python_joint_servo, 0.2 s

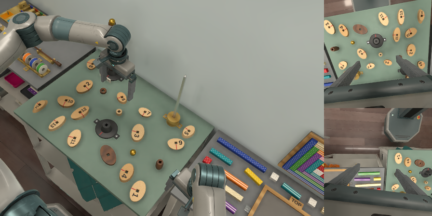R joints 2 110 6 123 -66 81 -141, 414 -464 255, 5 9 -100, 11 99 9, 128. L joints 95 14 -79 86 -86 102 -108, 625 9 233, 0 0 -100, 0 100 0, 128. Torso joints 660. Base. Camera 51 -503 1199, 52 27 -81, 60 -79 13
right.servo_j([0.033, 1.924, 0.108, 2.143, -1.155, 1.407, -2.464])
right.gripper.move(0.128)
left.servo_j([1.659, 0.249, -1.380, 1.497, -1.501, 1.788, -1.878])
left.gripper.move(0.128)
torso.move(0.660)
base.move(0.000, 0.000, 0.000)

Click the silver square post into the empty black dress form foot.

right.servo_j([0.137, 1.863, 0.020, 2.114, -1.166, 1.408, -2.443])
left.servo_j([1.659, 0.249, -1.379, 1.497, -1.501, 1.789, -1.878])
